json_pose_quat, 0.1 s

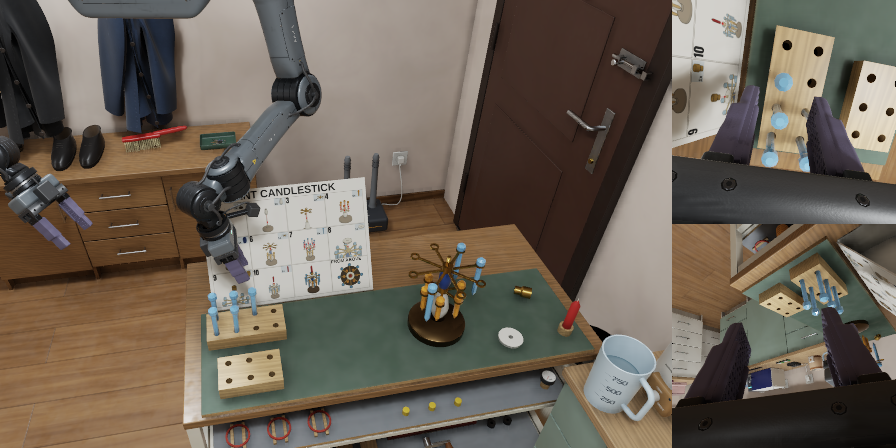R 349 -147 299, 21 57 -79, -94 34 0, 60. L 354 197 192, -4 31 -95, 98 17 2, 41. Base. Camera 1217 373 1016, -78 3 -63, 3 100 2
{"right": {"position": [0.349, -0.147, 0.299], "rotation": [0.266, -0.542, 0.775, 0.184], "gripper": 0.060}, "left": {"position": [0.354, 0.197, 0.192], "rotation": [0.115, -0.634, -0.757, -0.109], "gripper": 0.041}, "base": [0.000, 0.000, 0.000]}

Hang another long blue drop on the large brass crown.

{"left": {"position": [0.353, 0.209, 0.160], "rotation": [0.110, -0.634, -0.758, -0.108]}}
